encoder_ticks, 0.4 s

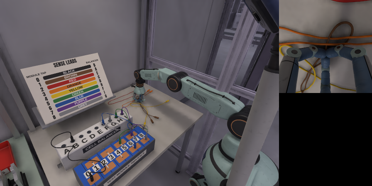R joints 4 72 30 1 70 113, 688 -47 2, 1 1 -100, -45 -89 -1, 1, tips 0 -7 134, 8 5 134, -8 5 134. Torso joints 279. Base. Camera -48 664 742, 60 -59 -54, -68 -73 3
2092,2865,2394,2058,2842,3331,1,0,-7,134,8,5,134,-8,5,134,279,0,0,2048

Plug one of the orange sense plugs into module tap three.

2094,2805,2454,2059,2833,3335,0,0,0,129,-1,-1,126,2,-1,126,279,0,0,2048
